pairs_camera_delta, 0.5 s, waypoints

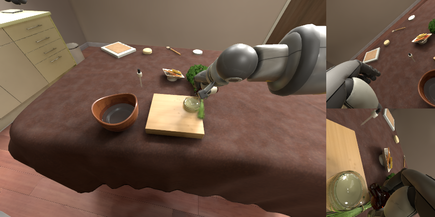R 146 -57 449, 28 54 80, -43 -67 60, 14, tips 13 21 104, 17 47 105, 3 47 106, -10 53 102, -24 51 92. L -260 -160 179, 0 67 74, -8 74 -67, 81, tips 13 10 103, 18 -89 104, 3 -90 105, -11 -90 102, -24 -88 86. Camera 384, 0 -67 -74

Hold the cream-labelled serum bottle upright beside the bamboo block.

R: position x=+0 y=+0 z=+0 rotation rx=+0.0 ry=+0.3 rz=-0.3 grip=-14 thumb thumb_x=-2 thumb_y=+9 thumb_z=-2 index index_x=+0 index_y=-3 index_z=-1 middle middle_x=+0 middle_y=-3 middle_z=-2 ring ring_x=-1 ring_y=-2 ring_z=-1 little little_x=+1 little_y=-1 little_z=+0 | L: position x=+0 y=+0 z=+0
